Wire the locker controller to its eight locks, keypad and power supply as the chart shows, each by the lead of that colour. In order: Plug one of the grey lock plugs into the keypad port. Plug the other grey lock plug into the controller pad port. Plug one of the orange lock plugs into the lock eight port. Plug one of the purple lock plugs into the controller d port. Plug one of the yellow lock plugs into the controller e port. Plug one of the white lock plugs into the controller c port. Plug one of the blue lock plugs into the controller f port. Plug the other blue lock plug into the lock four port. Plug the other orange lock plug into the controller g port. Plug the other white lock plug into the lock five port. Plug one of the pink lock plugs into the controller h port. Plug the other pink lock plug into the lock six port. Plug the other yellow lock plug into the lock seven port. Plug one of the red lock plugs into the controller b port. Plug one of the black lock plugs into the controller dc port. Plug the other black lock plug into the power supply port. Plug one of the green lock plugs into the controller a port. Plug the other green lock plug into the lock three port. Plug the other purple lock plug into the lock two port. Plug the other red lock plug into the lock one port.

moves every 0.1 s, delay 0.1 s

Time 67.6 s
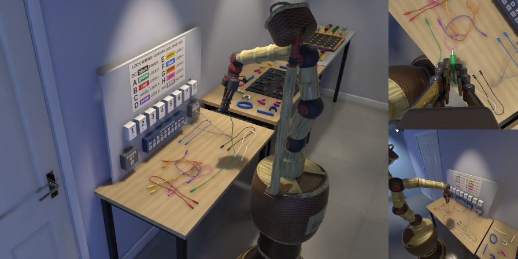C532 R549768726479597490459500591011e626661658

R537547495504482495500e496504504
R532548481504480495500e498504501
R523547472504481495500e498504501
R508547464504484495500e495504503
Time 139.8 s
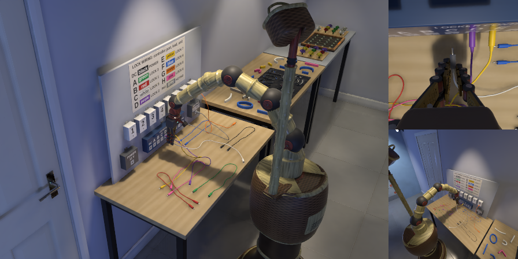C532 R471836749489599507553500585011e554706699

hold
hold
R502499500
hold
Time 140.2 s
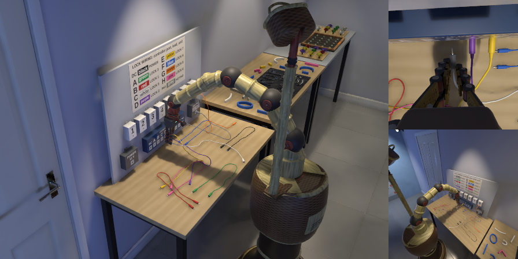C532 R470835749488599508553500585011e553707699

hold
hold
R502498501
hold
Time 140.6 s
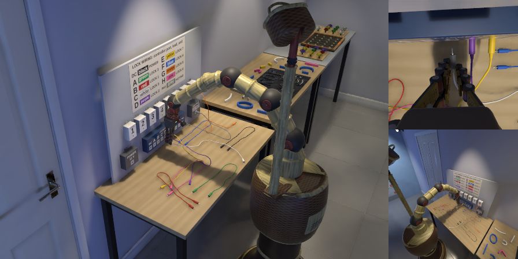C532 R470836749488599508553500585011e553707700

hold
hold
R497498502
R493498504
